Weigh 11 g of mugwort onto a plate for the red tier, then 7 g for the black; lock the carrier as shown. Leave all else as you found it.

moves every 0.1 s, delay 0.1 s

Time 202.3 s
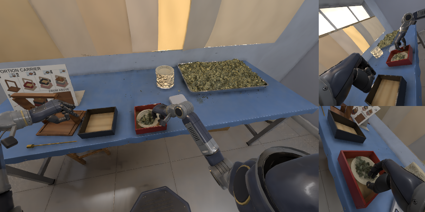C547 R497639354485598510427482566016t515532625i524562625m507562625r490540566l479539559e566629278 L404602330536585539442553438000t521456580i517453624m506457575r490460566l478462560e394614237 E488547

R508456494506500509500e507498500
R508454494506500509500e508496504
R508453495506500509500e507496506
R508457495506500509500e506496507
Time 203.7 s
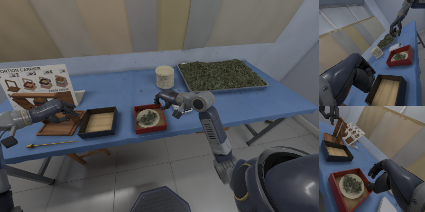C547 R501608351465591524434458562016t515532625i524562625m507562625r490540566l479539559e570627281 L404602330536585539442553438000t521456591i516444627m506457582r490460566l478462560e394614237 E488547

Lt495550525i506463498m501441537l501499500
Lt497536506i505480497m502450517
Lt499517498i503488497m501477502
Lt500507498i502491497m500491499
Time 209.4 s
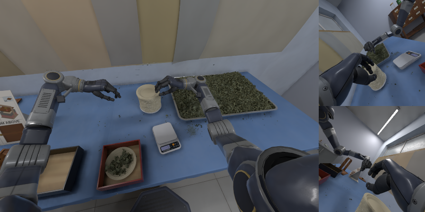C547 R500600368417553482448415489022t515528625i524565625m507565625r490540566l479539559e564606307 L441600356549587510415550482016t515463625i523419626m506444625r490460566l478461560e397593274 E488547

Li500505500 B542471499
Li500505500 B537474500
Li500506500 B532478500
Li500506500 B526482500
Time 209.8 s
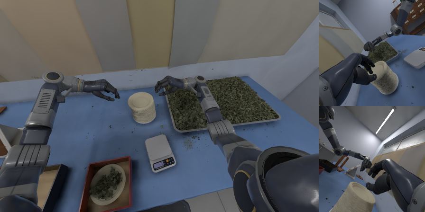C547 R500600368417553482448415489022t515528625i524565625m507565625r490540566l479539559e564606307 L441600356549587510415550482013t515463625i523426626m506444625r490460566l478461560e397593275 E488547

Li500506500 B520486499
Li500506500 B513491500
Li500506500 B506496500
Li500506500
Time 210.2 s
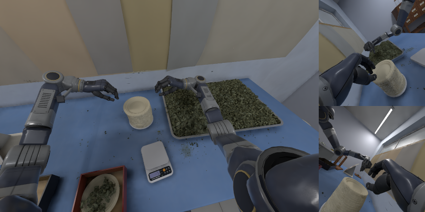C547 R500600368417553482449415489022t515528625i524565625m507565625r490540566l479539559e565606308 L441600355549587510415550481009t515463625i523434626m506444625r490460566l478461560e398593276 E488547

Li500506500
Li500506500
Lt500498500m500501500
Lt500499500i500504500m500501500
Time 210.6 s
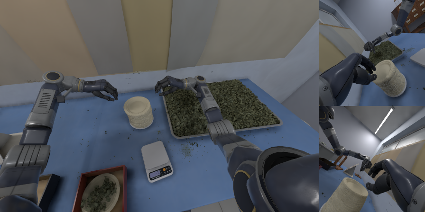C547 R500600369417553482448415488022t515528625i524565625m507565625r490540566l479539559e566606310 L441600356549587511415550482005t515463625i523441626m506444625r490460566l478461560e399593278 E488547

Lm499500500
Lm500499500
hold
Lt500501500
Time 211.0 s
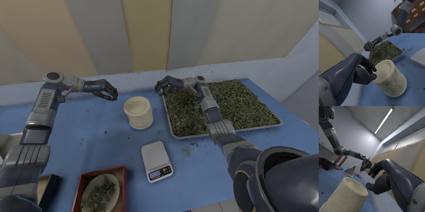C547 R500600369417553482448415488022t515528625i524565625m507565625r490540566l479539559e565606310 L441600356549587511415550482002t515462625i523444626m506444625r490460566l478461560e398593277 E488547

hold
R497504499500500501500 L504507501
R492510498500500502500 L508516503
R490514498499500502500 L510522504
R489515499499500502500 L511522505
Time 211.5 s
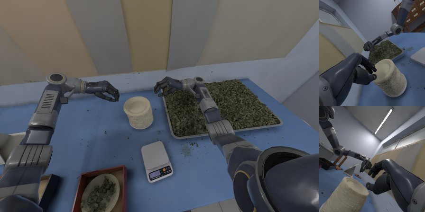C547 R498602369416552482450414489022t515528625i524565625m507565625r490540566l479539559e564607310 L443604357549587510415550482003t515462625i523444626m506444625r490460566l478461560e400595278 E488547

R489514499500500502500 L509520504
R490513498500500502500 L506517501
R491512497500500502500 L504515500
R492511498500501502500 L503513499
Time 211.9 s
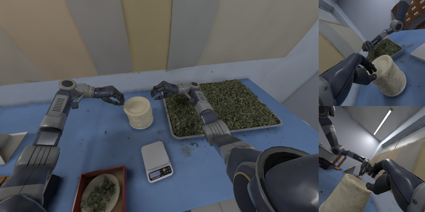C547 R493609368415549481452413489022t515528625i524565625m507565625r490540566l479539559e560608309 L446613359549587510415550482003t515463625i523444626m506444625r490460566l478461560e403598278 E488547

R492508498 L502509499
R494506498 L501506499
R495504498 L500504499
R495504497 L500504499
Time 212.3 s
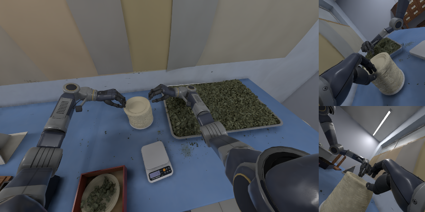C547 R490613368414547482454412490022t515528625i524565625m507565625r490540566l479539559e558609309 L447618359549587510415550482003t515463625i523444626m506444625r490460566l478461560e404600278 E488547

R497503498
Lm500501500
hold
R500499498
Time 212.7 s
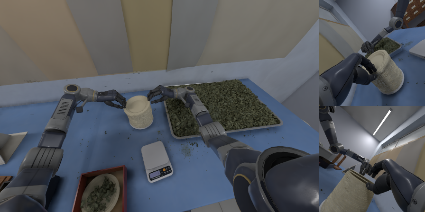C547 R488615368414547482454412490022t515528625i524565625m507565625r490540566l479539559e557609309 L447619359549587510415550482003t515463625i523444626m506444625r490460566l478461560e404600278 E488547

hold
hold
hold
hold
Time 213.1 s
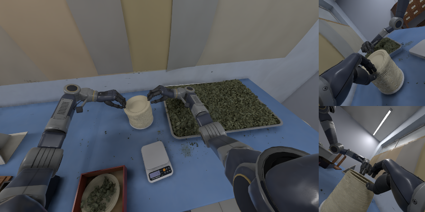C547 R488615368414547482454412490022t515528625i524565625m507565625r490540566l479539559e557609309 L447619359549587511415550482003t515462625i523444626m506444625r490460566l478461560e404600278 E488547

hold
L501499498
hold
hold
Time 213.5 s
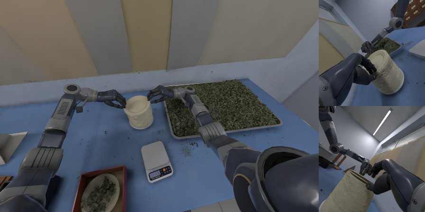C547 R488615368414547482454412490022t515528625i524565625m507565625r490540566l479539559e557609309 L447619359549587511415550482003t515462625i523444626m506444625r490460566l478461560e404600277 E488547

hold
Lm500499500
hold
hold
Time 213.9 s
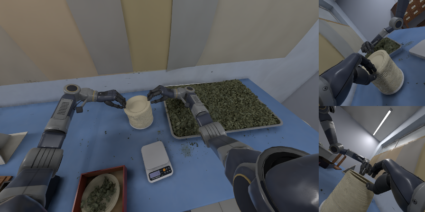C547 R488615368414547482454412490022t515528625i524565625m507565625r490540566l479539559e557609309 L447619359549587511415550482003t515462625i523444626m506444625r490460566l478461560e404600277 E488547

hold
hold
Lm500501500
hold
hold
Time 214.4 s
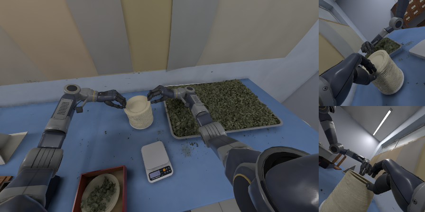C547 R488615368414547482454412490022t515528625i524565625m507565625r490540566l479539559e557609309 L447619359549587510415550482003t515462625i523444626m506444625r490460566l478461560e404600277 E488547

hold
hold
hold
hold
hold
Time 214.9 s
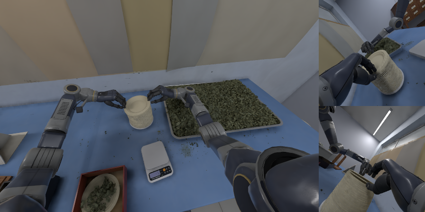C547 R488615368414547482454412490022t515528625i524565625m507565625r490540566l479539559e557609309 L447619359549587511415550482003t515462625i523444626m506444625r490460566l478461560e404600277 E488547

hold
hold
hold
hold
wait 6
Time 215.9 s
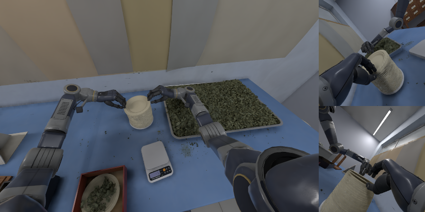C547 R488615368414547482454412490022t515528625i524565625m507565625r490540566l479539559e557609309 L447619359549587511415550482003t515462625i523444626m506444625r490460566l478461560e404600277 E488547

hold
hold
Lm500499500
hold
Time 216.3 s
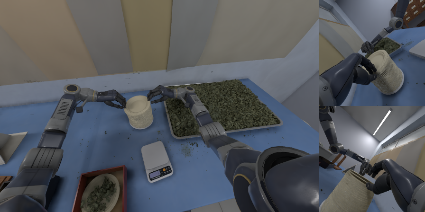C547 R488615368414547482454412490022t515528625i524565625m507565625r490540566l479539559e557609309 L447619359549587511415550482003t515462625i523444626m506444625r490460566l478461560e404600277 E488547

hold
hold
hold
Lm500501500
hold
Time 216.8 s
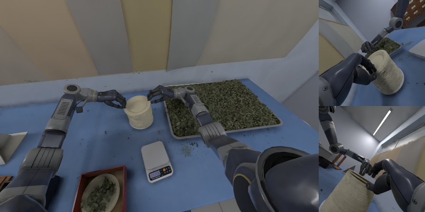C547 R488615368414547482454412490022t515528625i524565625m507565625r490540566l479539559e557609309 L447619359549587510415550482003t515462625i523444626m506444625r490460566l478461560e404600277 E488547

hold
hold
hold
hold
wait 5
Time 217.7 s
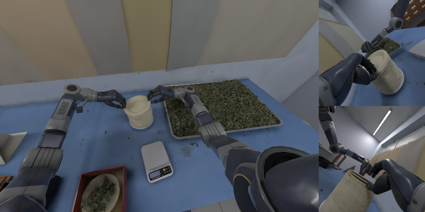C547 R488615368414547482454412490022t515528625i524565625m507565625r490540566l479539559e557609309 L447619359549587511415550482003t515462625i523444626m506444625r490460566l478461560e404600277 E488547

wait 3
Lm500499500
R500499499500500498500
R498498498501500491500
R497497498503500485500
R496497498504500483500
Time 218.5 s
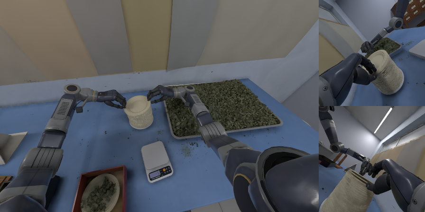C547 R488615368417553482449415489022t515528625i524565625m507565625r490540566l479539559e558609309 L447619359549587510415550482003t515462625i523444626m506444625r490460566l478461560e404600277 E488547

R496497498504500482500e510490506 Lm500501500
R496497498504500482500
R496497498504500483500
R496498497504500483500
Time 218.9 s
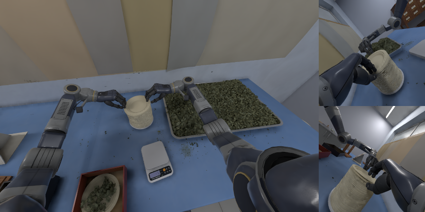C547 R487614367434574486428433485022t515528625i524565625m507565625r490540566l479539559e562606311 L447619359549587510415550482003t515462625i523444626m506444625r490460566l478461560e404600277 E488547

R495498497504500482500
R495498498504500482500
R496498498503500485500
R498499498502500492500
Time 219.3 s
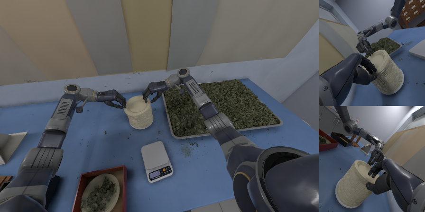C547 R485615367457590491412456481022t515528625i524565625m507565625r490540566l479539559e563600315 L447619359549587510415550482003t515462625i523444626m506444625r490460566l478461560e404600277 E488547

hold
hold
hold
hold
hold
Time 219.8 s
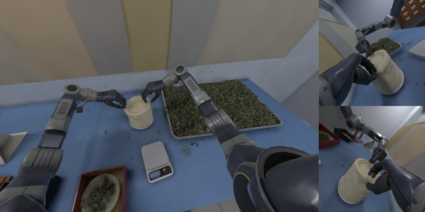C547 R485615367463593492409463480022t515528625i524565625m507565625r490540566l479539559e563598316 L447619359549587511415550482003t515462625i523444626m506445625r490460566l478461560e404600277 E488547

hold
R499499499 Lm500499500
R497500499
R496500498
R497500498
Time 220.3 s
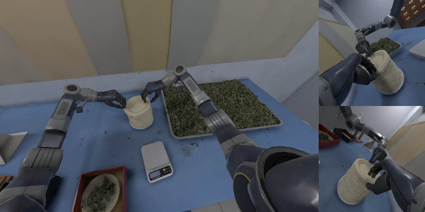C547 R484615367463593492409463481022t515528625i524565625m507565625r490540566l479539559e562598316 L447619359549587510415550482003t515462625i523444626m506444625r490460566l478461560e404600277 E488547

R497500498
R497500498
R498499498
R499499499
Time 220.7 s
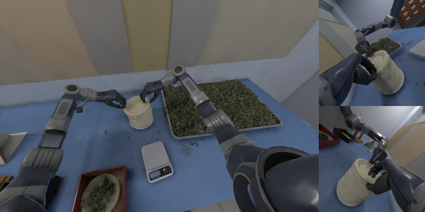C547 R483615367463593492409463480022t515528625i524565625m507565625r490540566l479539559e562598316 L447619359549587511415550482003t515463625i523444626m506444625r490460566l478461560e404600277 E488547

hold
hold
hold
Lm500501501
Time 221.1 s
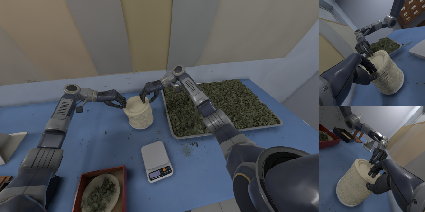C547 R483615367463593492409463480022t515528625i524565625m507565625r490540566l479539559e562598316 L447619359549587511415550482004t515463625i523444626m506444625r490460566l478461560e404600277 E488547

hold
Lm500501500
hold
R500499499 L500499499
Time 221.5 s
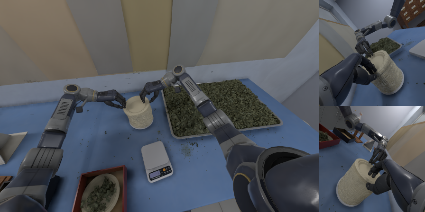C547 R483615367463593492409463480022t515528625i524565625m507565625r490540566l479539559e562598316 L447619359549587511415550482003t515463625i523444626m506445626r490460566l478461560e404600277 E488547

R500498499 L500498499
hold
R500498498 L501498499m500499500
R500497498
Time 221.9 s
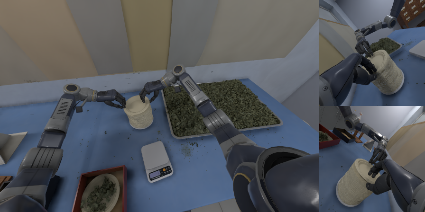C547 R482615367463593492409463480022t515528625i524565625m507565625r490540566l479539559e562598316 L447618359549587510415550482003t515463625i523444626m506445625r490460566l478461560e404600277 E488547

R501496499
R500495499
R500495499
R500495499
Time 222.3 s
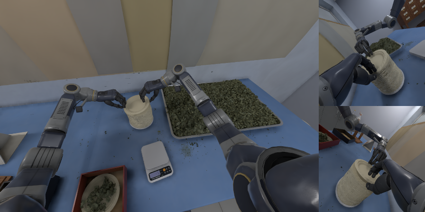C547 R482613367463593492409463480022t515528625i524565625m507565625r490540566l479539559e562598316 L447618359549587511415550482003t515463625i523444626m506444625r490460566l478461560e404600278 E488547

R500496499
hold
hold
R502499499498500507500
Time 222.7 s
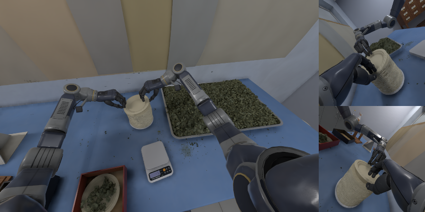C547 R482612367463593492409463480022t515528625i524565625m507565625r490540566l479539559e561597317 L447618359549587511415550482003t515463625i523444626m506444625r490460566l478461560e404600278 E488547

R504499499497500514500e502510494
R504500499497500516500
R504500500497500516500
R504501500497500515500
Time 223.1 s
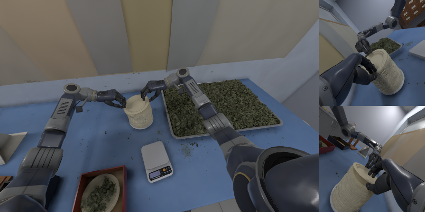C547 R483611367446583488419445482022t515528625i524565625m507565625r490540566l479539559e562601314 L447618359549587511415550482003t515463625i523444626m506444625r490460566l478461560e404600278 E488547

R503500499497500515500
R503500499496500516500
R503501500496500516500
R503501499497500516500
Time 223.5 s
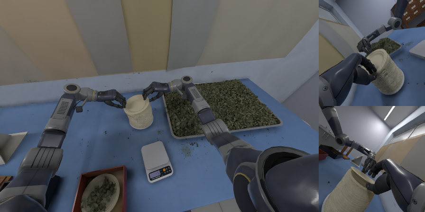C547 R484611367427567484434426486022t515528625i524565625m507565625r490540566l479539559e560607311 L447618359549587511415550482003t515463625i523444626m506444625r490460566l478461560e404600278 E488547

R503501499497500516500
R503502499497500515500
R502501499497500515500
R502501499497500513500
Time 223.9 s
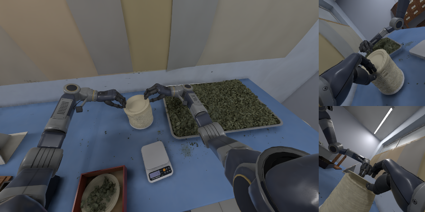C547 R484611367414547482454412490022t515528625i524565625m507565625r490540566l479539559e557610309 L447618359549587511415550482003t515463625i523444626m506444625r490460566l478461560e404600278 E488547

R500501498498500508500
R498500498500500501500
R495499497501500496500
R494499497502500493500
